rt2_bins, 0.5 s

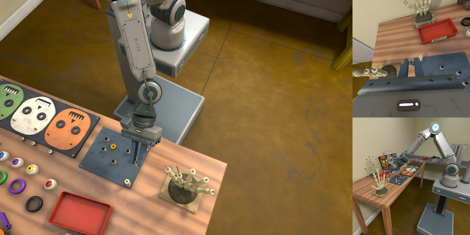R 274 -566 145, 19 -69 -70, -98 -12 -15, 15. Base. Camera 474 -728 871, -20 43 -88, 88 48 3

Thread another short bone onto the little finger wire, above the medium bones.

0 171 162 184 132 99 127 254 128 128 128
